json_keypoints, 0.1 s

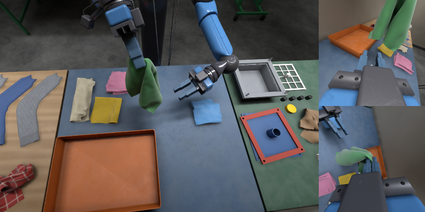R 484 -26 393, 62 37 -69, 74 0 67, 6. L 474 115 209, 47 -84 -26, -87 -48 0, 28. Base. Camera 738 10 704, -39 5 -92, 0 100 6
{"right": {"points": [409.1, -70.5, 476.1, 473.9, -26.1, 384.4, 493.5, -26.2, 402.0]}, "left": {"points": [417.3, 216.7, 239.8, 452.6, 103.8, 208.5, 494.4, 127.0, 208.6]}, "base": [0.0, 0.0, 0.000]}

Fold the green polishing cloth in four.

{"left": {"points": [431.5, 201.9, 241.2, 468.4, 88.6, 213.5, 510.0, 112.1, 213.9]}}
